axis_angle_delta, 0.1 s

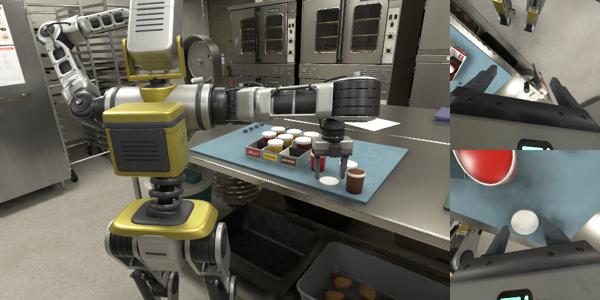R 158 -482 43, -1 0 -100, 10 -99 0, 67. L 256 114 347, 0 0 -100, 0 100 0, 110. Base. Camera -714 -312 465, 92 17 -36, 16 -99 -6

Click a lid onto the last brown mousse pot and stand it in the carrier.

right position: 0.0 0.0 -1.5; rotation: -0.54 -0.84 0.11 0.2
left position: 0.0 0.0 0.0
base: 0.0 0.0 0.0
